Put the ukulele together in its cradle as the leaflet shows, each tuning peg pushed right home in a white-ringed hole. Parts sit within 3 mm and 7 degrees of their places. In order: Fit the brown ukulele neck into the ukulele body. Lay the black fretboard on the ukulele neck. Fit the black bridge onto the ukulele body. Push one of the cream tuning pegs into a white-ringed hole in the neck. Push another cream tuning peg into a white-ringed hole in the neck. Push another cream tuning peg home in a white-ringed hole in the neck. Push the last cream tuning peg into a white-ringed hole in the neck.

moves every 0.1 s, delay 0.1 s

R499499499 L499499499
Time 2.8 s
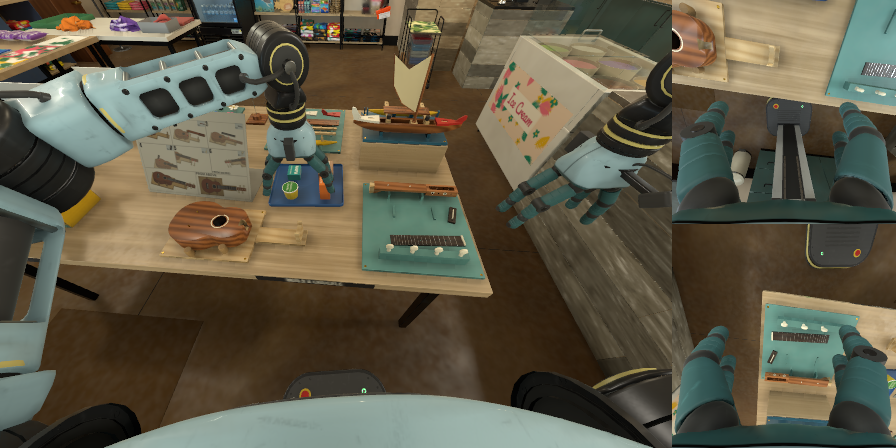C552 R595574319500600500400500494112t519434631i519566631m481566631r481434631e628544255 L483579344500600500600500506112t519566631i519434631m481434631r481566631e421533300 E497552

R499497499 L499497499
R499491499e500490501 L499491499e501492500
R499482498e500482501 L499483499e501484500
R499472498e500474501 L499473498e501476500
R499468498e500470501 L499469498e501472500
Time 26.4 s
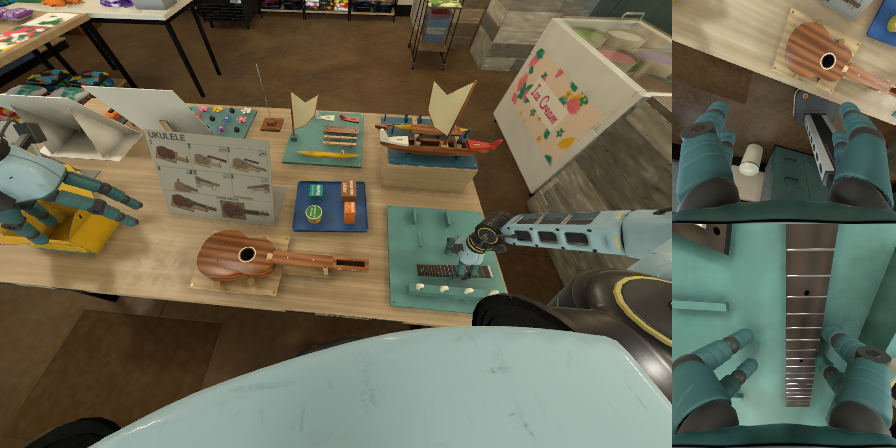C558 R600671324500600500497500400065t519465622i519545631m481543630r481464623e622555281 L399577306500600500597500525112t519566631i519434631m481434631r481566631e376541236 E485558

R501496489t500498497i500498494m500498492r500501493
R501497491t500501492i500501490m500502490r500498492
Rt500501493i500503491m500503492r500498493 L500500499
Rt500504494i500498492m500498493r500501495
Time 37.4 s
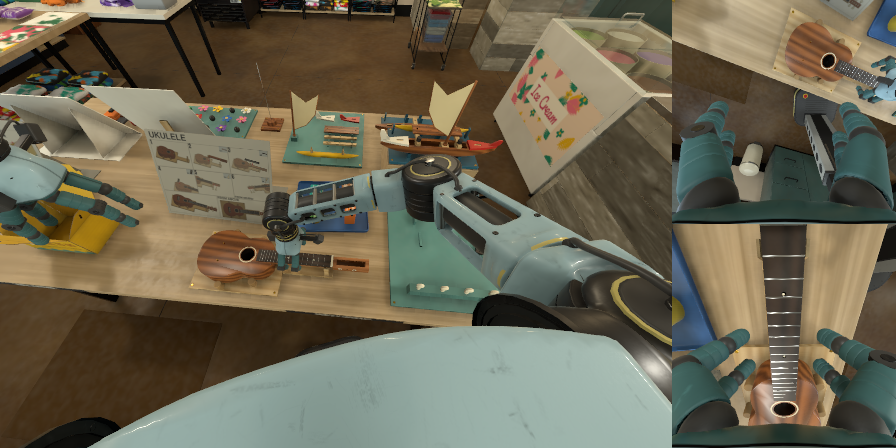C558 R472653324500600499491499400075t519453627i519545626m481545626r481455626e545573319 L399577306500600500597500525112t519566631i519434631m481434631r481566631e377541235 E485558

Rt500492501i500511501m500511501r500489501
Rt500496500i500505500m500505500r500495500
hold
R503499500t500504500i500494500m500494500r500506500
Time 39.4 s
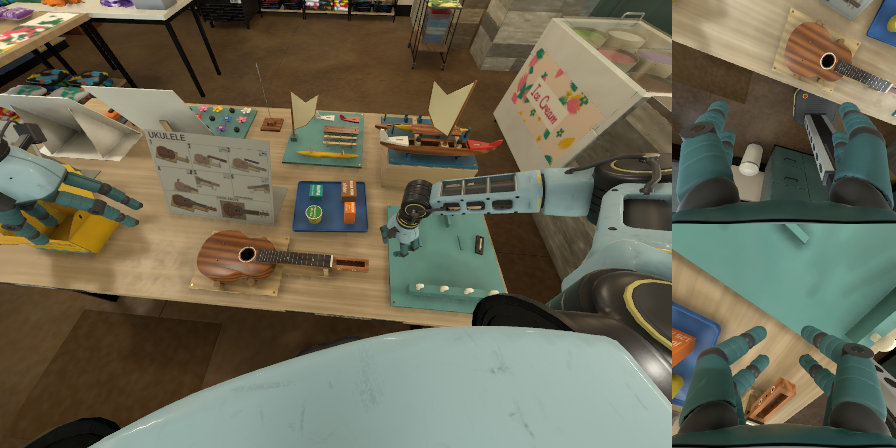C558 R552654334500600500554500416035t519475631i519525631m481525631r481475631e607559304 L399577306500600500597500525112t519566631i519434631m481434631r481566631e376541235 E485558

R590505509500479499500t500499500i500501500m500500501r500500501
R590504509500478499500t500500501i500501500m500501500r500499500
R589504509500478499500t500499500i500502500m500502500r500498500
R589504509500478499500m500501500r500499500
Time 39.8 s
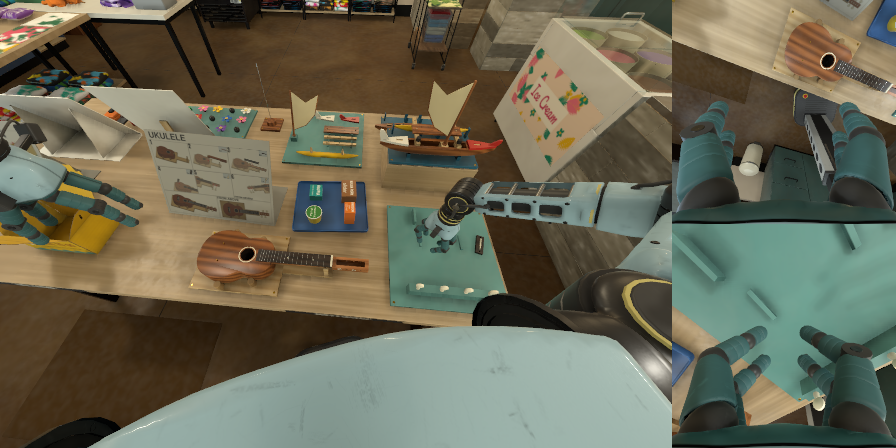C558 R580655337500600499572500430034t519475631i519525631m481524631r481476631e618555290 L399577306500600500597500525112t519566631i519434631m481434631r481566631e376541236 E485558

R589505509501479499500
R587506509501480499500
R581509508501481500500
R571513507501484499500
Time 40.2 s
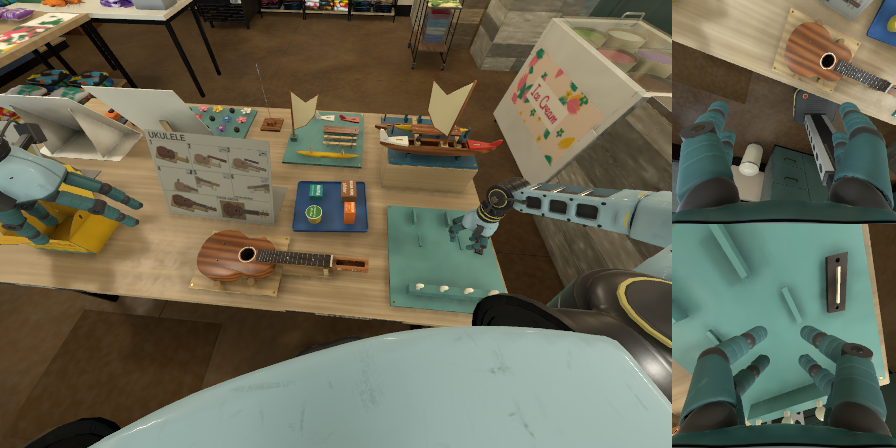C558 R608657340500600499585500448034t519475631i519525631m481525631r481475631e622554283 L399577306500600500597500525112t519566631i519434631m481434631r481566631e376541236 E485558

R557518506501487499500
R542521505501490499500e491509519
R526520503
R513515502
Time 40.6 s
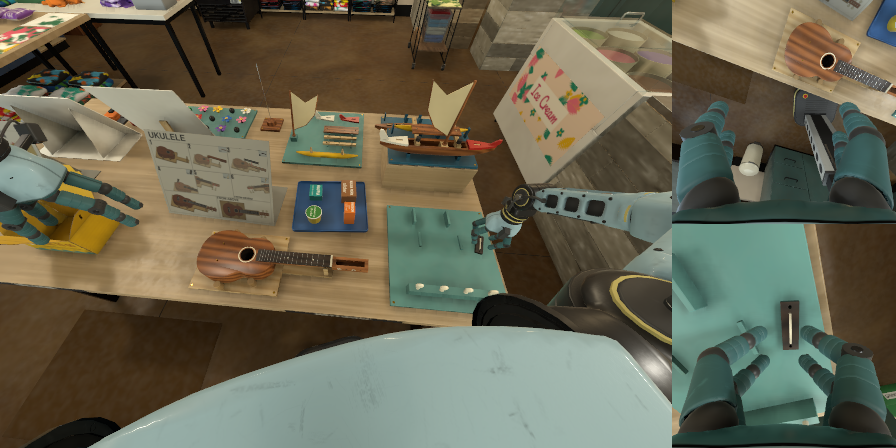C558 R626663342499600499592501460034t519475631i519525631m481525631r481475631e620555285 L399577306500600500597500525112t519566631i519434631m481434631r481566631e376541236 E485558

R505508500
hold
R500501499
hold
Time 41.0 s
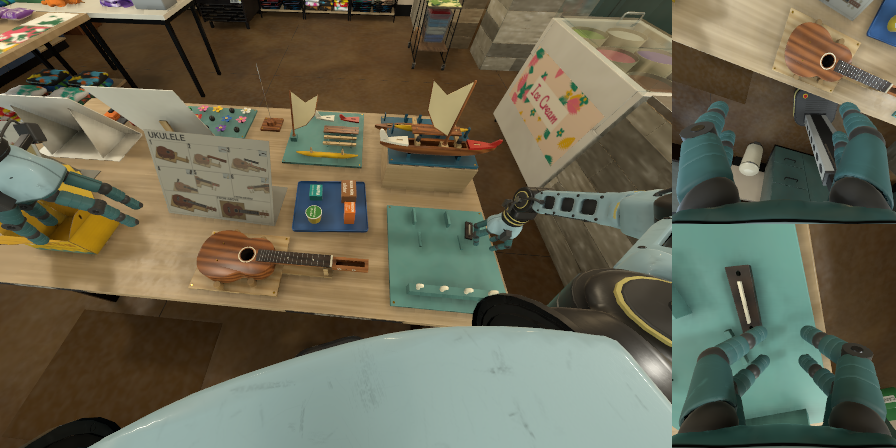C558 R628666342500600500593500462034t519475631i519525631m481525631r481475631e619557288 L399577306500600500597500525112t519566631i519434631m481434631r481566631e376541236 E485558

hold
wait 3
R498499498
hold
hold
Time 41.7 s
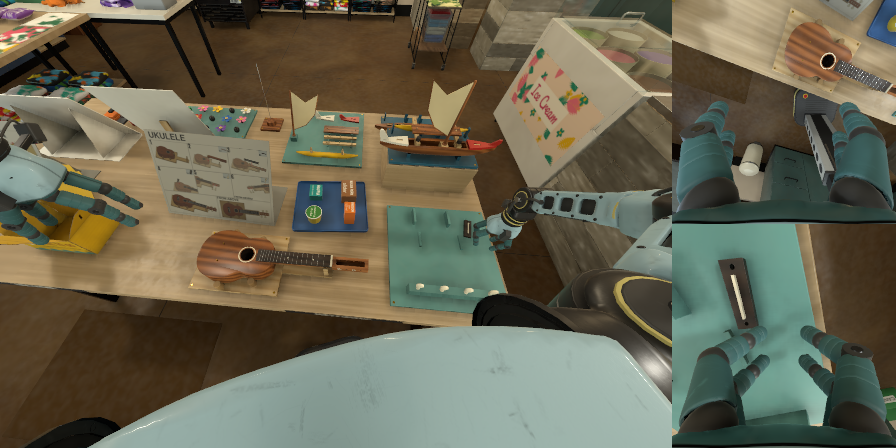C558 R628666342500600500592500462034t519475631i519525631m481525631r481475631e619557288 L399577306500600500597500525112t519566631i519434631m481434631r481566631e376541236 E485558

hold
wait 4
R497499506500499500500
R494499514500497500500
R490499526500496500500
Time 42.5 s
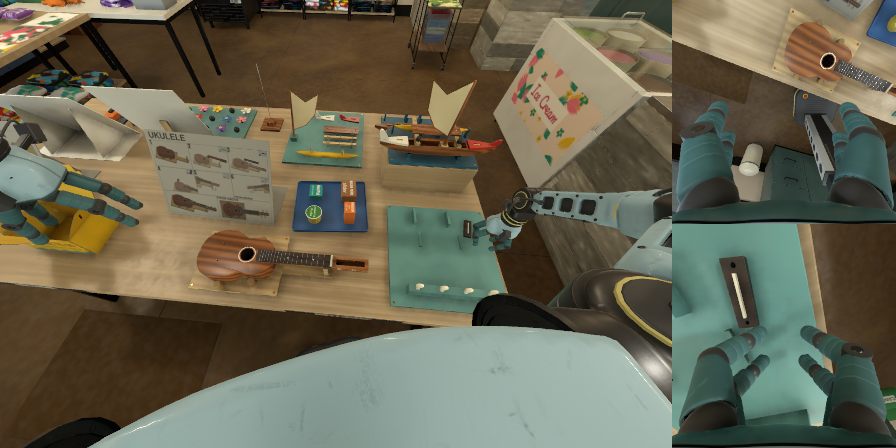C558 R627666343500600500593500462034t519475631i519525631m481525631r481475631e618557290 L399577306500600500597500525112t519566631i519434631m481434631r481566631e376541236 E485558

R488499534500495500500
R487499535500495500500
R488499531500496500500
R491499522501497500500
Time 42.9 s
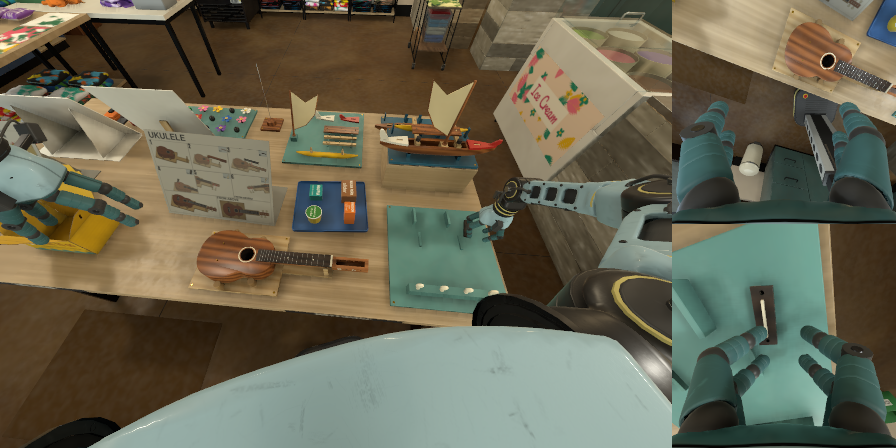C558 R625666352500600499594500467034t519475631i519525631m481525631r481475631e614560295 L399577306500600500597500525112t519566631i519434631m481434631r481566631e376541236 E485558

R494499515501498500500
R497499507
hold
hold
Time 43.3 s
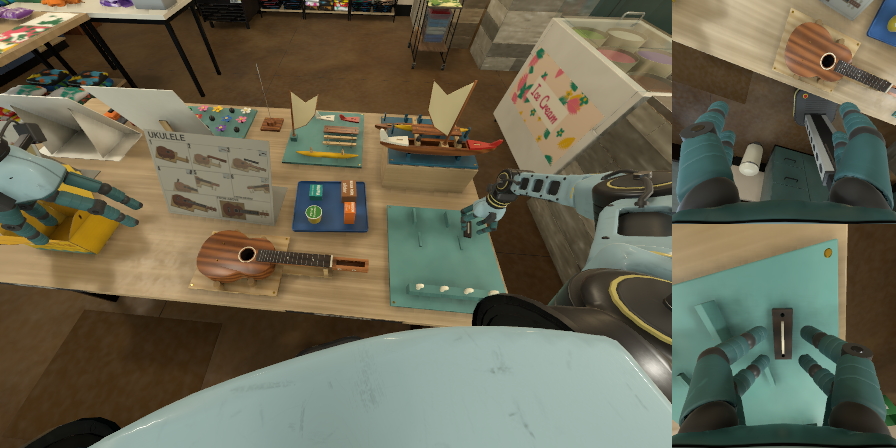C558 R622666358499600500595500469034t519475631i519525631m481525631r481475631e610563300 L399577306500600500597500525112t519566631i519434631m481434631r481566631e376541235 E485558

hold
hold
R500499499
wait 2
R500505499
R500511499500500499500
R500515500
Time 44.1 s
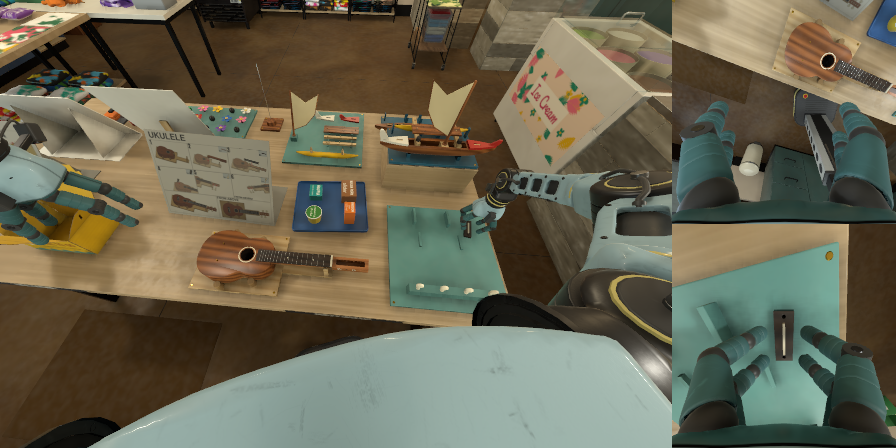C558 R622667358499600500595500469034t519475631i519525631m481525631r481475631e610563300 L399577306500600500597500525112t519566631i519434631m481434631r481566631e376541235 E485558

R499514500t500505500i500495500m500494500r500506500
R500510500t500502500i500499500m500498500r500502500
Rt500504499i500493498m500493498r500507498
Rt500504500i500496500m500495500r500505500
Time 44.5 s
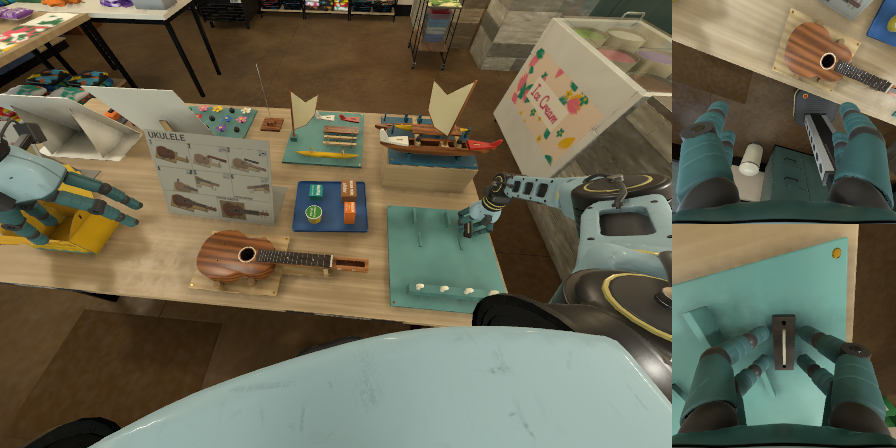C558 R622671358500600500595500469029t519478631i519523631m481522631r481478631e607566302 L399577306500600500597500525112t519566631i519434631m481434631r481566631e376541235 E485558

hold
R500500499t500503501i500498501m500497501
Rt500499500i500497500m500502500r500498500
Rt500502499m500496498r500504498
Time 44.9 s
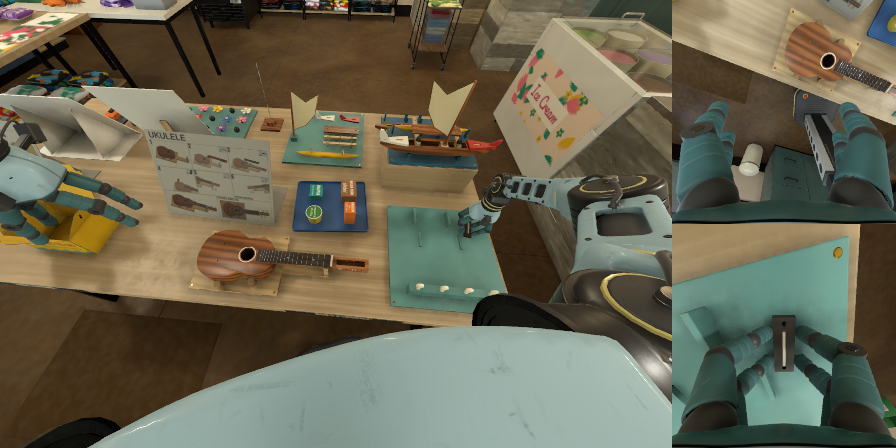C558 R622671358500600500595500469022t519481631i519519631m481519631r481481631e607567302 L399577306500600500597500525112t519566631i519434631m481434631r481566631e376541236 E485558

Rt500505498i500492497m500491497r500509497
Rt500506498i500492497m500490497r500511497
Rr500510497
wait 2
R500495499
R500489499
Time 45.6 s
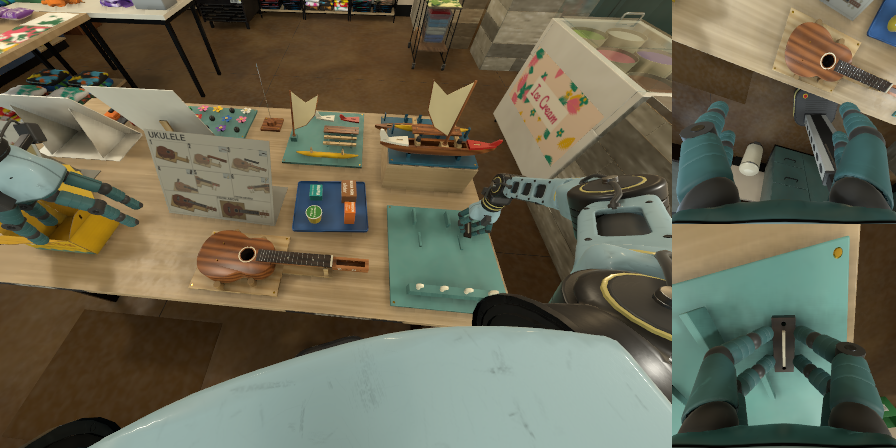C558 R622672358500600500595500469020t519482630i519518630m481518630r481482630e607567302 L399577306500600500597500525112t519566631i519434631m481434631r481566631e376541236 E485558

R500481499
R500474498
R498463498
R495454498
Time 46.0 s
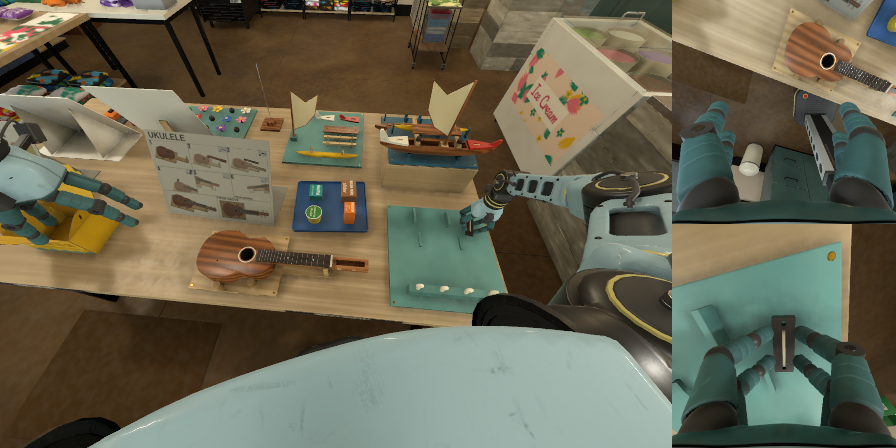C558 R622666358501600500595499470020t519482630i519518630m481518631r481482630e611561299 L399577306500600500597500525112t519566631i519434631m481434631r481566631e376541235 E485558

R483452496
R467457492500499501500
R446468488500498501500
R430479485499497501500e507488491
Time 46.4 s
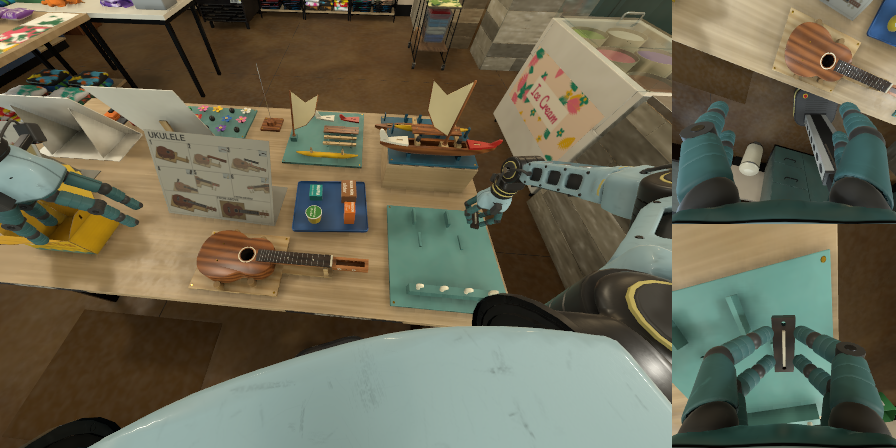C558 R616652357500600500595500470020t519482630i519518630m481518631r481482630e617554292 L399577306500600500597500525112t519566631i519434631m481434631r481566631e376541236 E485558

R419489483499497500500e499493503
R414495483499496500500
R412498482
R412499481500496501500
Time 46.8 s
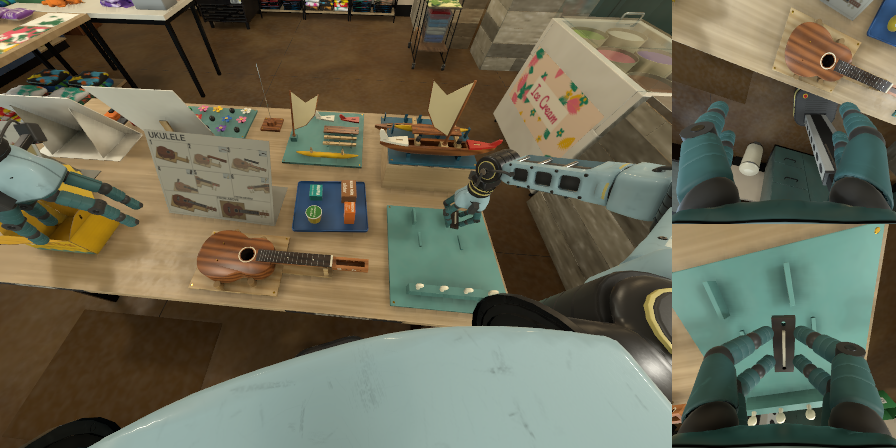C558 R592649353501600500596499473020t519482630i519518630m481518631r481482630e616552293 L399577306500600500597500525112t519566631i519434631m481434631r481566631e376541236 E485558

R412499481500497501500
R412499481500496501500e473500534
R412500481e466502538
R412500481499496501500e461503539
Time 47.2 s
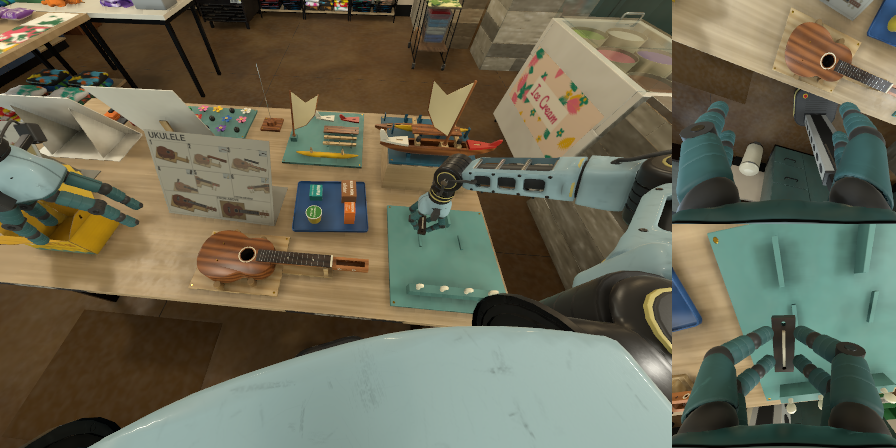C558 R564648347501600500597499477020t519482630i519518630m481518631r481482630e609553303 L399577306500600500597500525112t519566631i519434631m481434631r481566631e376541236 E485558

R413500481e454507539
R413500481500496501500e448508538
R413499481500497501500e442508536
R413499480500496501500
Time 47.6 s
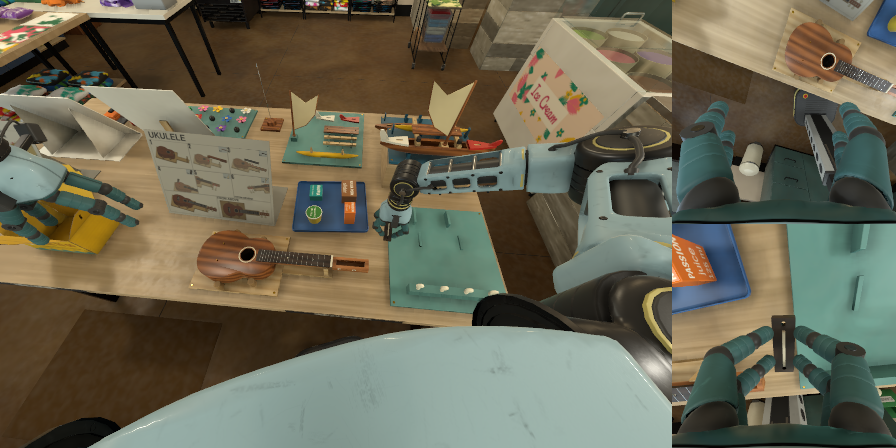C558 R540649343501600500598499480020t519482630i519518630m481518631r481482630e598554312 L399578306500600500597500525112t519566631i519434631m481434631r481566631e377541235 E485558

R413499481500497501500
R413500481500496501500
R413500481
R413499481500496501500
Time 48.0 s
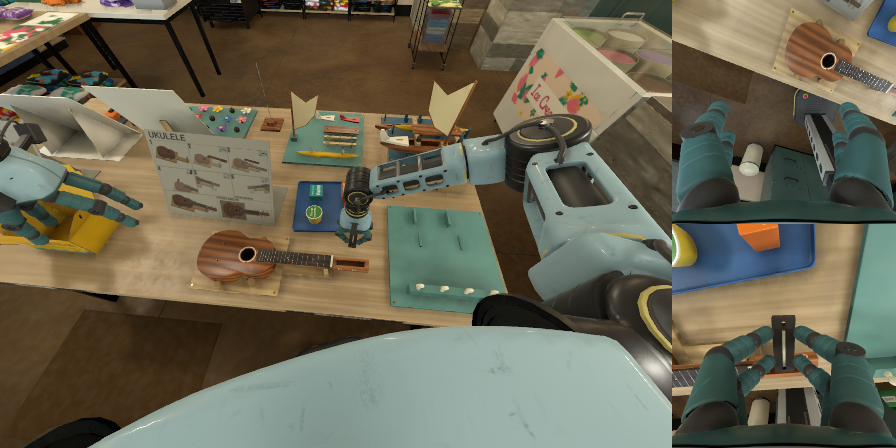C558 R513649337501600500599499484020t519482630i519518630m481518631r481482630e578557322 L399577306500600500597500525112t519566631i519434631m481434631r481566631e377541235 E485558

R414499481
R415499482500496501500
R422500483
R431499485501497501500
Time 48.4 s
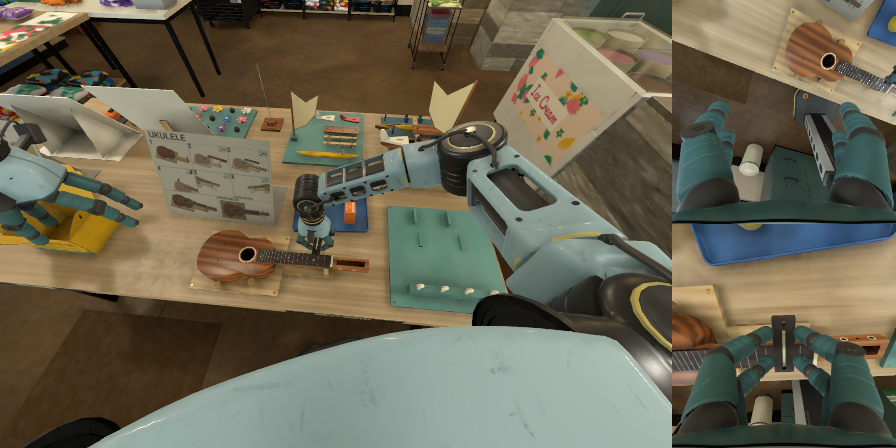C558 R486649332501600499599498487020t519482630i519518630m481518631r481482630e555562324 L399577306500600500597500525112t519566631i519434631m481434631r481566631e377541235 E485558

R447499488
R462499492
R479499495
hold
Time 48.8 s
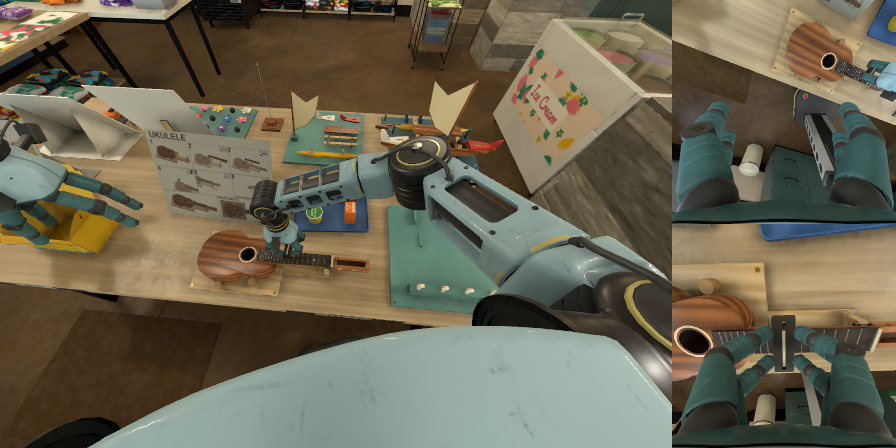C558 R466649328502600499599498490020t519482630i519518630m481518631r481482630e537565319 L400578306500600500597500525112t519566631i519434631m481434631r481566631e377541235 E485558

R498499499
hold
R501500500500499501500
hold
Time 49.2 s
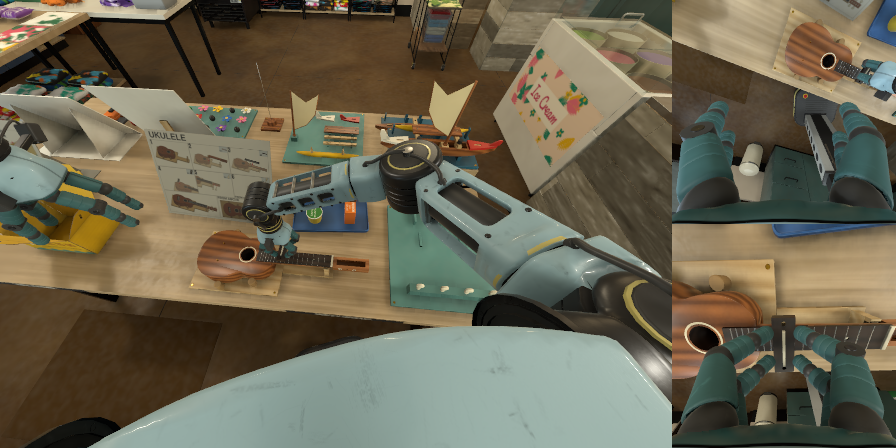C558 R463649327501600500599499490020t519482630i519518630m481518631r481482630e534566318 L400577306500600500597500525112t519566631i519434631m481434631r481566631e377540235 E485558

hold
hold
B501503500
B503511500
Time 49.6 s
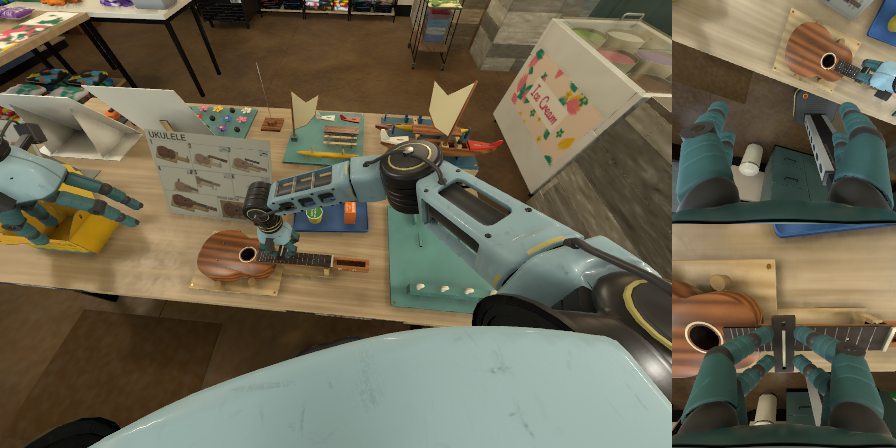C558 R463649327500600500600500491020t519482630i519518630m481518631r481482630e534566318 L399577306500600500597500525112t519566631i519434631m481434631r481566631e377541235 E485558

B507523500
B510535500
B513545500
Ri500492497r500508498 B515552500
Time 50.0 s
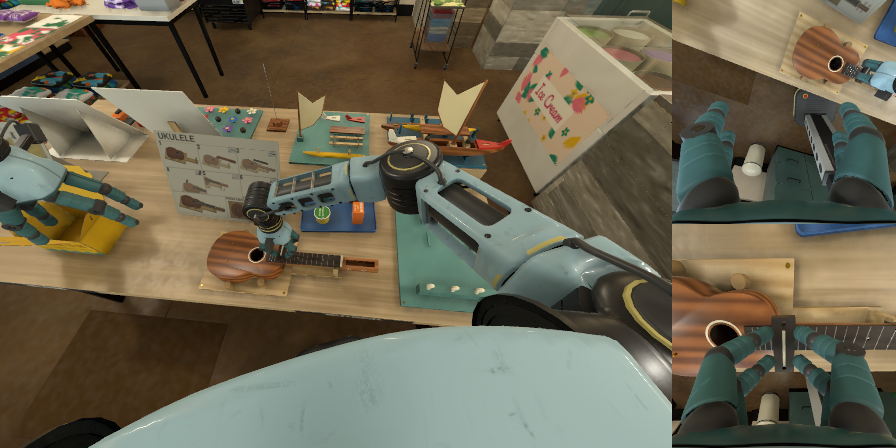C558 R463649328500600499600500491020t519482630i519518630m481518631r481482630e533566318 L399577306500600500597500525112t519566631i519434631m481434631r481566631e376541235 E485558

B516555500
B516555500
B515551499
B513545499
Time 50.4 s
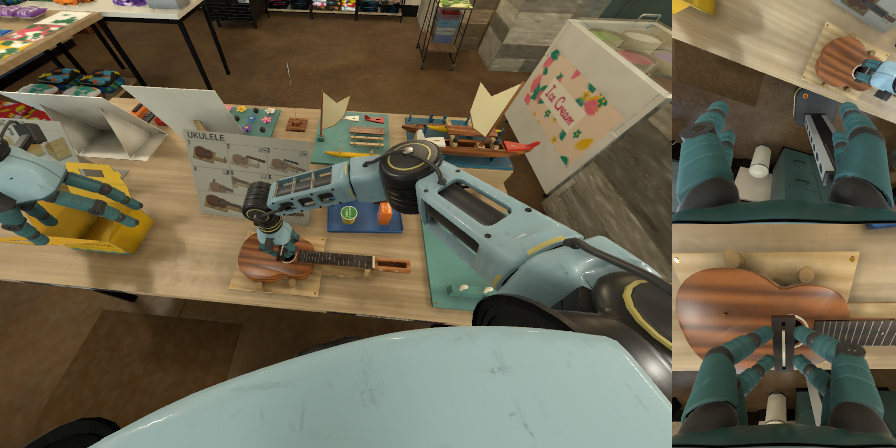C558 R464649327501600500600499491020t519482630i519518630m481518631r481482631e535566318 L400578306500600500597500525112t519566631i519434631m481434631r481566631e378541235 E485558

B510536500
B507525500
R503498499 B504512500
hold
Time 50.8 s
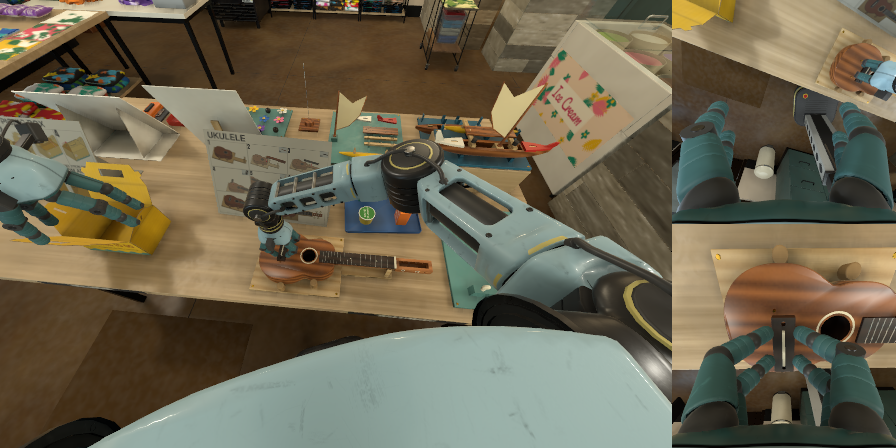C558 R465649327501600500600499491020t519482630i519518630m481518630r481482631e538566319 L400578306500600500597500525112t519566631i519434631m481434631r481566631e380540235 E485558

hold
hold
hold
hold
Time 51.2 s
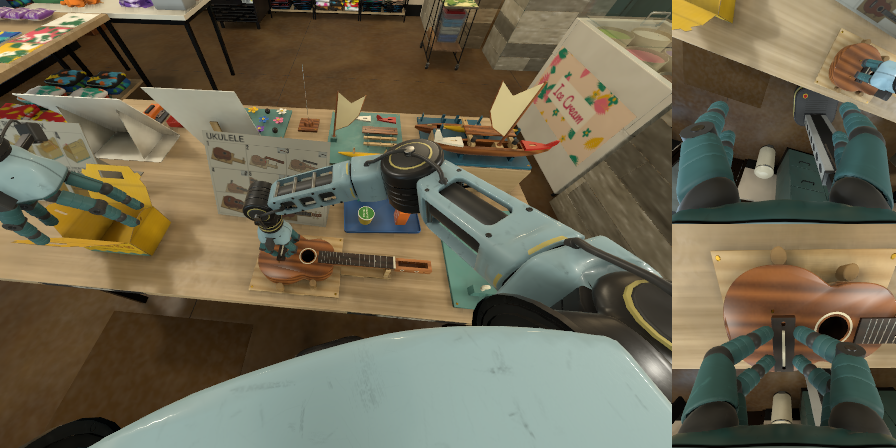C558 R463649327500600499600500491020t519482630i519518630m481518630r481482631e534566318 L399577306500600500597500525112t519566631i519434631m481434631r481566631e376541235 E485558

hold
hold
hold
hold
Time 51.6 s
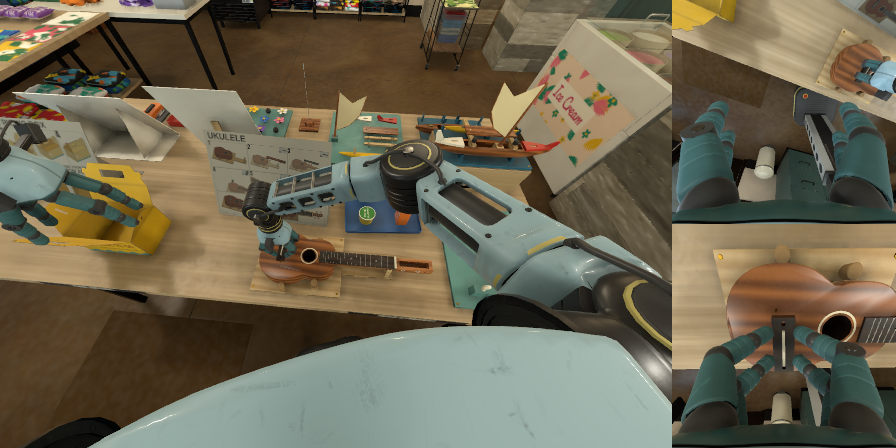C558 R464649327500600500600500491020t519482630i519518630m481518631r481482631e535566318 L400578306500600500597500525112t519566631i519434631m481434631r481566631e377541235 E485558

hold
hold
hold
hold
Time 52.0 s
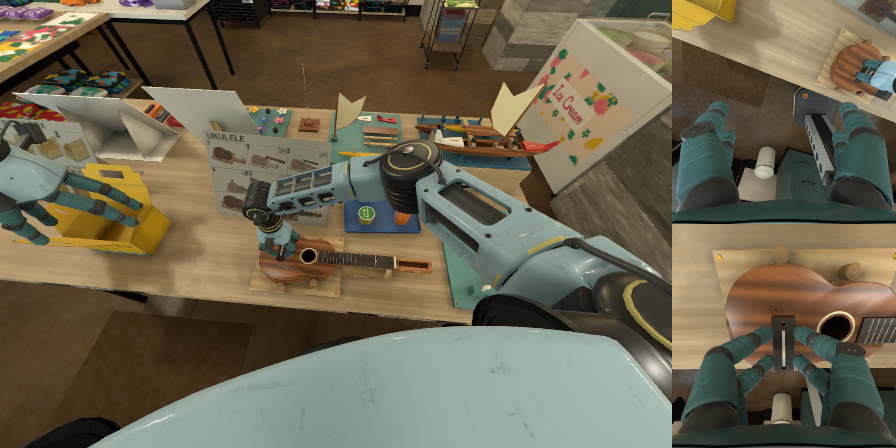C558 R463649327500600500600500491020t519482630i519518630m481518631r481482631e534566318 L399578306500600500597500525112t519566631i519434631m481434631r481566631e377541235 E485558

hold
hold
hold
R502499499
R503499499
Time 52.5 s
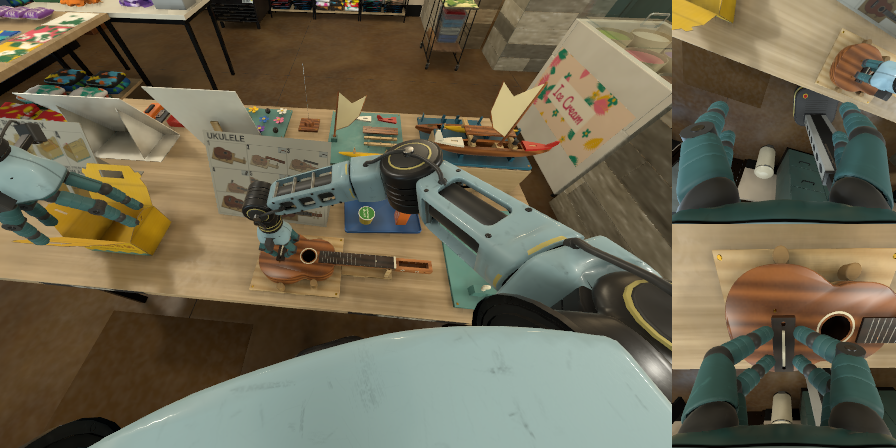C558 R463649327500600500600500491020t519482630i519518630m481518631r481482631e534566318 L399577306500600500597500525112t519566631i519434631m481434631r481566631e377541235 E485558

hold
hold
hold
hold
R497504501
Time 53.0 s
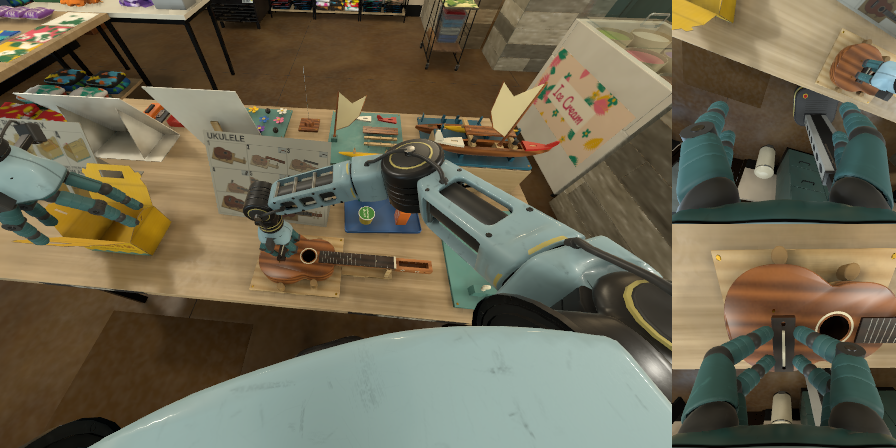C558 R464649327500600500600500491020t519482630i519518630m481518631r481482631e535566319 L399577306500600500597500525112t519566631i519434631m481434631r481566631e377541235 E485558

R493509502
R492513503
R494513501
R497512501
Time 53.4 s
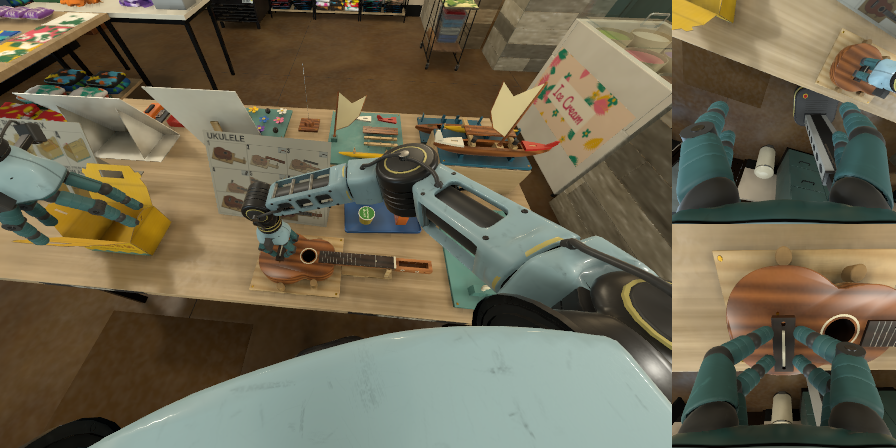C558 R462651328500600499600499491020t519482630i519518630m481518631r481482631e532567317 L399577306500600500597500525112t519566631i519434631m481434631r481566631e377541235 E485558

R499511500501500501500
R501510499
R502508499
R501507499
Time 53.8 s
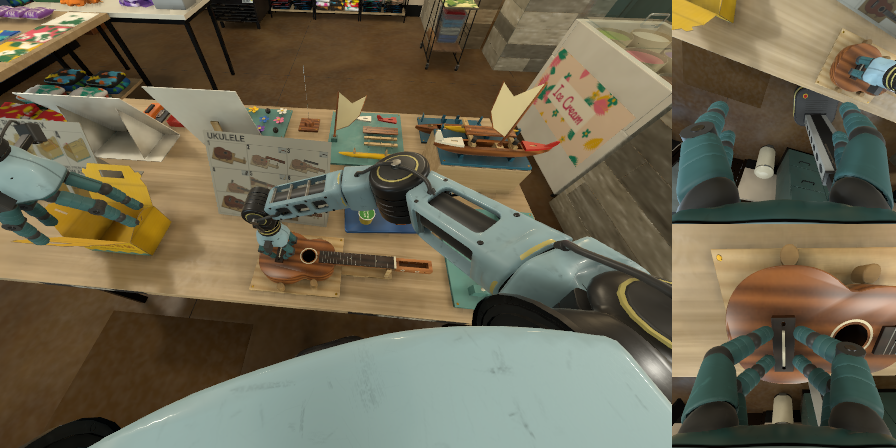C558 R461655329500600500600500491020t519482630i519518630m481518630r481482631e531570315 L400577306500600500597500525112t519566631i519434631m481434631r481566631e377541235 E485558

R501506499r500509497
R502505499
hold
R502501499
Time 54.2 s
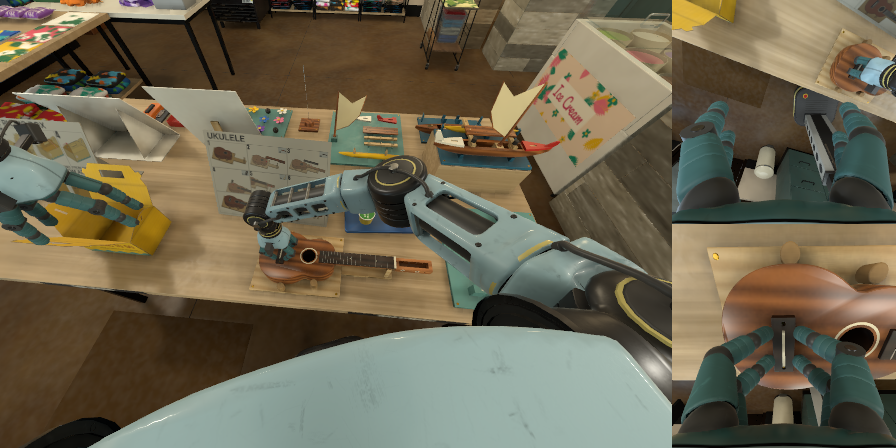C558 R461657329500600500600500491020t519482630i519518630m481518631r481482631e530571315 L399578306500600500597500525112t519566631i519434631m481434631r481566631e377541235 E485558

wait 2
R502500499t500504499i500494498m500494498r500507498
Rt500501500i500498500m500498500r500502500
Rt500499500i500501500m500501500r500499500
R502498499t500497500i500503500m500503500r500497500
R502490499t500496500i500504500m500504500r500496500
R504479500500499499500t500501500i500500499m500500499r500501500
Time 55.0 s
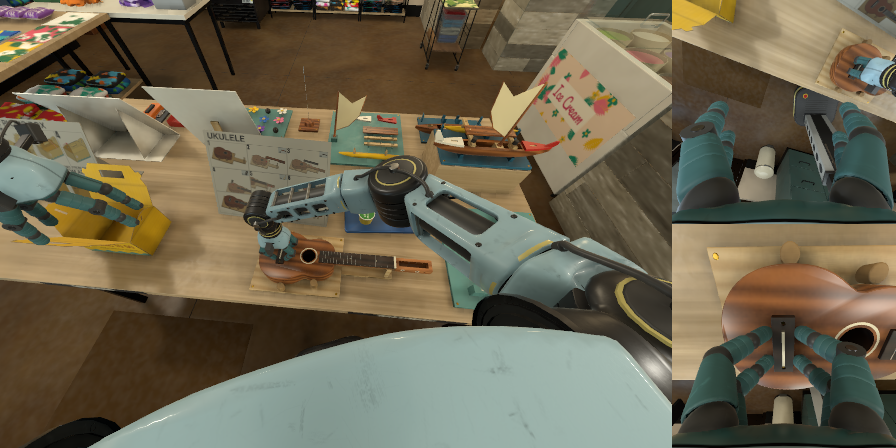C558 R461657329500600500600500491024t519479631i519519630m481519631r481480631e531570315 L399578306500600500597500525112t519566631i519434631m481434631r481566631e377541235 E485558

R514466501498494498500i500499500m500499500r500501500
R530460503494488496500t500502500i500499500m500499500r500501500
R552468506490479492500t500499500i500500501m500501501
R570480508485471489500i500501501r500499500
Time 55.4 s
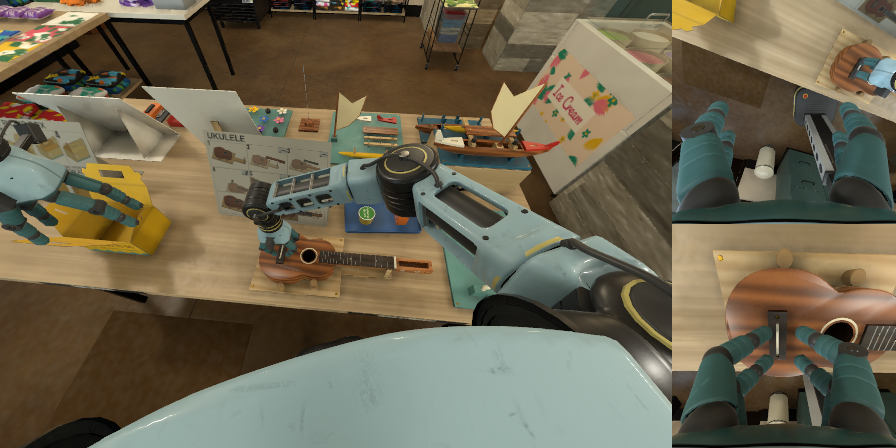C558 R464649329501600498600499496023t519480631i519520630m481519630r481480631e535566318 L400578306500600500597500525112t519566631i519434631m481434631r481566631e377541235 E485558

R582493510483464486500
R587499510481461485500
R589503510480459484500
R590504509479459484500
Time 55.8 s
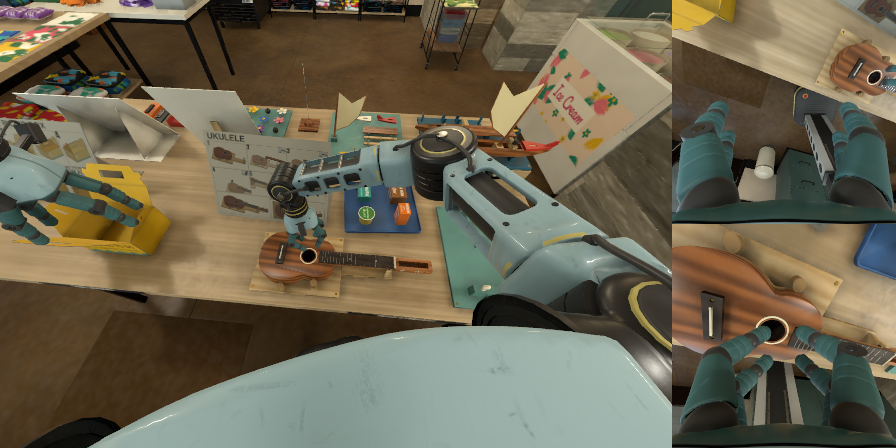C558 R490644332519597485593487536026t519479631i519521631m481521631r481479631e551562323 L399577306500600500597500525112t519566631i519434631m481434631r481566631e377541235 E485558

R590504509479458484500
R590504508479458484500
R590505508480459484500
R589505508481460484500
